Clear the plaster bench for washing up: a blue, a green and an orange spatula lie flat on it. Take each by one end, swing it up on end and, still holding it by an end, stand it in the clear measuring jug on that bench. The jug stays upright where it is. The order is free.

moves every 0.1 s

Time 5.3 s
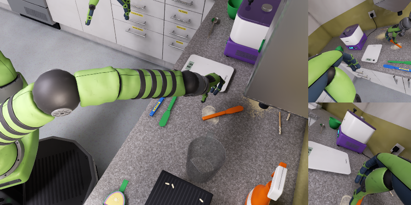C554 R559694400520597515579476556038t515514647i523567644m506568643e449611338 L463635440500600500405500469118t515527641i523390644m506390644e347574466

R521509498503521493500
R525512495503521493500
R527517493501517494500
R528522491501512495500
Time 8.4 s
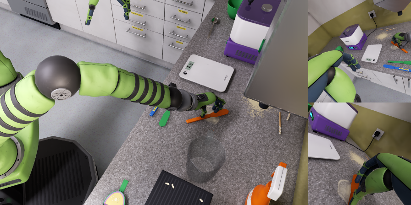C554 R560710392532594510590466529039t515513646i523567644m506568643e448611347 L463635440500600500405500469118t515527641i523390644m506390644e347574466

R491481498500506501500
R490481498499513503500t499500500
R489488499499518505500t500502500
R490490499499521505500
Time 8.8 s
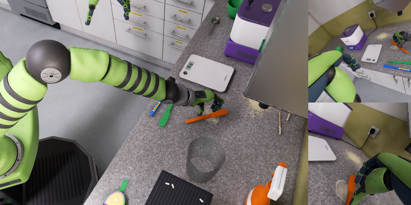C554 R557706391531595507593468521041t515512646i523567644m506568643e440606360 L463635440500600500405500469118t515527641i523390644m506390644e347574466

R491492498499522505500t500502500
R491492498499523505500
R491493499500523505500e467551588
R491493500500523505500e473559576
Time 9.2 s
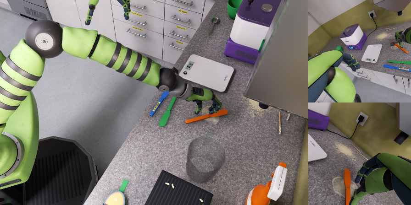C554 R553704389524597499597476492038t515514646i523567644m506568643e428616389 L463635440500600500405500469118t515527641i523390644m506390644e347574466

R491495500500523505500e480560560
R491497500500524505500
R491500498501524505500
R492501497502524505500
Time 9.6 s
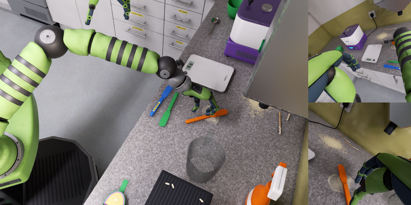C554 R550703389516598494592483465038t515514646i523567644m506568643e423634406 L463635440500600500405500469118t515527641i523390644m506390644e347574466

R492502497502523505500
R493503496502523505500
R493503496503523505500
R494503496504524505500
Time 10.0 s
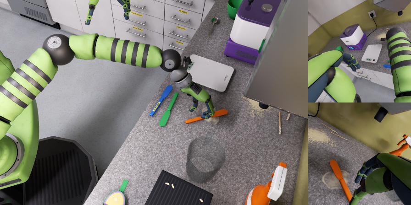C554 R548704388510599493582488444038t515514646i523567644m506568643e425645408 L463635440500600500405500469118t515527641i523390644m506390644e347574466

R494503496504524504500
R494504496504523504500
R494505497504523504500
R495505496505523504500
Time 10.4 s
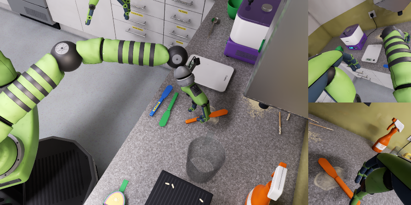C554 R545706387502600497560496420038t515514646i523567644m506568643e431649405 L463635440500600500405500469118t515527641i523390644m506390644e347574466

R495506496505522503500e522511485
R496507496505521502500e520511485
R496510497504518502500e516512487
R496513498504514501500
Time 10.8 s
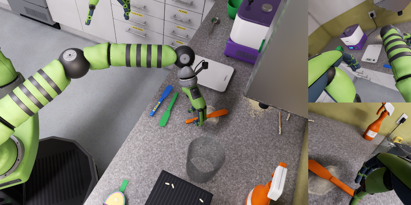C554 R544708387499600502537503407038t515514646i523567644m506568643e437653401 L463635440500600500405500469118t515527641i523390644m506390644e347575466

R497517499503509501500
R498519499
R499515499
R499508499
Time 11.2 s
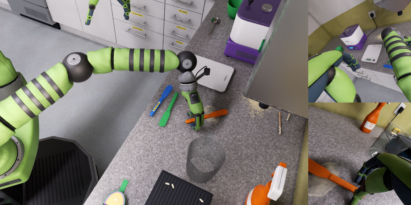C554 R543715386499600505530505405038t515514646i523567644m506568643e439656400 L463635440500600500405500469118t515527641i523390644m506390644e347574466

hold
Ri501501500
Ri501502500
hold
Rt500505500i500496500m500495500
hold
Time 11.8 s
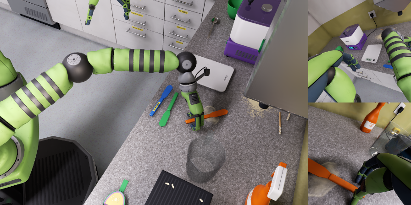C554 R543715386499600505530505405038t515514646i523566643m506568643e439656400 L463635440500600500405500469118t515527641i523390644m506390644e347574466

Rt500505500
Rt500505500i500496501m500495500
Rt500505500
Rt500505500i500496500m500495500
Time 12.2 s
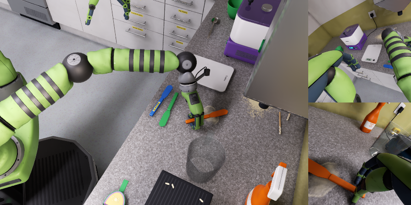C554 R543715386499600505530505405025t515521647i523562644m506560643e439656400 L463635440500600500405500469118t515527641i523390644m506390644e347574466

Rt500505500i500495500m500495500
Rt500505500i500495500m500495500
Rt500505500i500496500m500495500
Rt500501500i500495500m500500501
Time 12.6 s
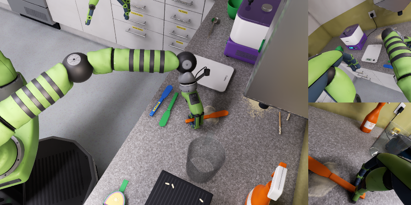C554 R543715386499600505530505405016t515524646i523557644m506555644e439656400 L463635440500600500405500469118t515527641i523390644m506390644e347574466

Ri500495500m500501500
Rt500502500i499500500m500499499
Rt500508500i499498498m500496498
Rt501514500i499495497m500495498
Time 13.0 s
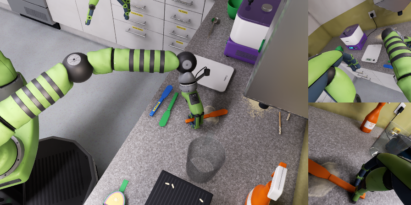C554 R543715386499600505530505405016t515524646i523555644m506555644e439656400 L463635440500600500405500469118t515527641i523390644m506390644e347574466

Rt501515500i499493498
Ri499494498m500495498
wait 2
R496493500i499494498
R491485502
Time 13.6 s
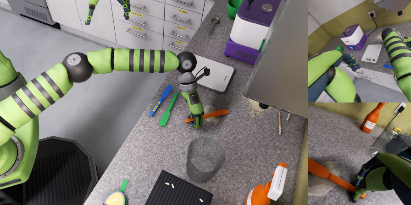C554 R543715387499600505530505405013t515526647i523554643m507555643e439656400 L463635440500600500405500469118t515527641i523390644m506390644e347574466

R482474506
R474467509499499501500
R470464509498494505500
R471464507496488510500e483481509
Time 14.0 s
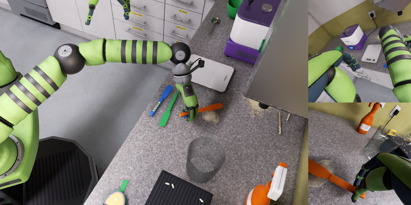C554 R535705389497600504532505405013t515527647i523555643m507555644e431649405 L463635440500600500405500469118t515527641i523390644m506390644e347574466

R475465503494485513500
R479467501493483514500
R482468497492483514500
R485468495492483514500
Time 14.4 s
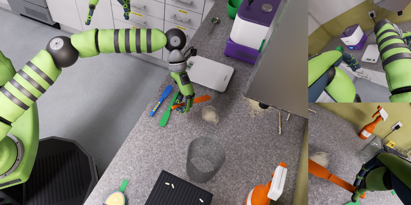C554 R528695390483598496547504412013t515527647i523555643m507555644e428643406 L463635440500600500405500469118t515527641i523390644m506390644e347574466

R488468492491483513500
R491468490491483513500
R493468488490483512500
R495467485489483512500
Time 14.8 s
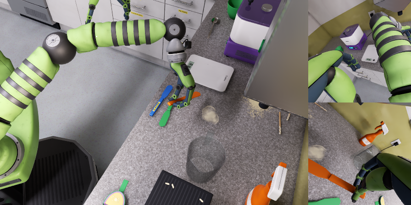C554 R523684386470593480563504423013t515527647i523555643m507555644e428638404 L463635440500600500405500469118t515527641i523390644m506390644e347574466

R497467483489482511500e502495497
R499467481488483510500e501495497
R501467480488483510500
R503467478487483509500
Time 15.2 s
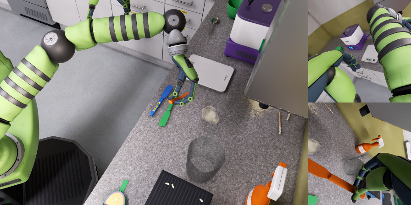C554 R522670379464584458579503439013t515527647i523555643m507555644e427635403 L463635440500600500405500469118t515527641i523390644m506390644e347574466

R505467475487483508500
R506468473486483508500
R508467471486483507500
R509468470486483506500
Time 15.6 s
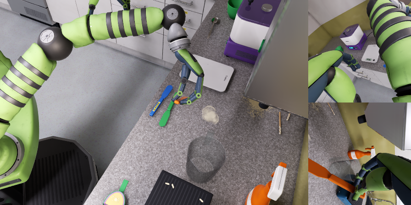C554 R525658369467572439590503456013t515527647i523555643m507555644e426631402 L463635440500600500405500469118t515527641i523390644m506390644e347574466

R511468468486483505500
R512469466485483505500e493493501
R514470463485483504500e494494501
R515472460484483503500
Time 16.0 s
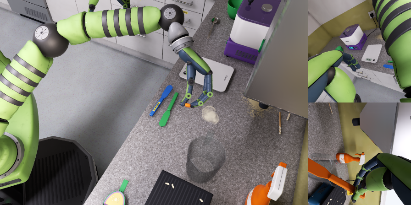C554 R530647356478558421597503475013t515527647i523555643m507555644e424628402 L463635440500600500405500469118t515527641i523390644m506390644e347574466

R517473458484482502500
R518475457484482502500
R518479457485483501500t502513499m499495498
R518484457486485500500
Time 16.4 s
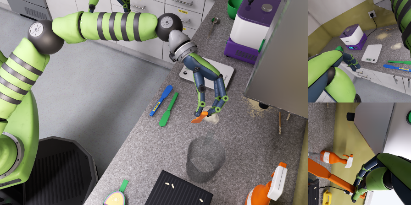C554 R537638343493543410600502493013t515527647i523555643m507555644e422624401 L463635440500600500405500469118t515527641i523390644m506390644e347574466

R516492462488487500500
R513497469490489499500
R507499480
hold
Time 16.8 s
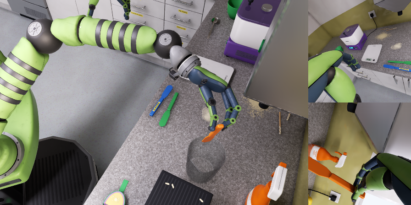C554 R544635330508530405600502508013t515527646i523555644m506555644e422623400 L463635440500600500405500469118t515527641i523390644m506390644e347574466

hold
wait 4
R498499499
R498498498
hold
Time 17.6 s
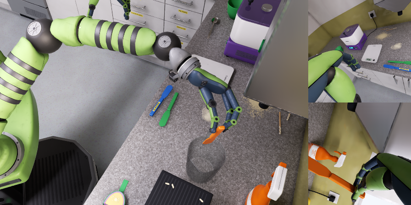C554 R544635329508529405600501509013t515527646i523555644m506555644e422623400 L463635440500600500405500469118t515527641i523390644m506390644e347574466

hold
hold
R498510501501499501500
R498522502502498502500
R497536503502497503500
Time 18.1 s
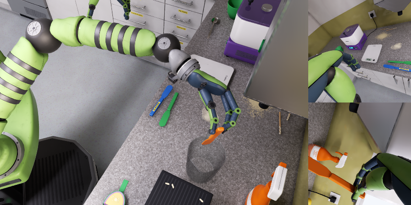C554 R544636329509530405600502510013t515527646i523555644m506555644e421623401 L463635440500600500405500469118t515527641i523390644m506390644e347574466

R497543503503497503500e498513509
R497549503
R497552502502498501500
R498552501
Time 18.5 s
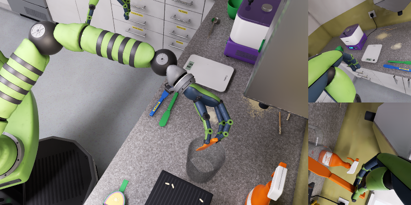C554 R543654330511533406599505513013t515527646i523555644m506555644e421629404 L463635440500600500405500469118t515527641i523390644m506390644e347575466

R498551500
R498546500t500512500i499493497
R499539499
R499531499
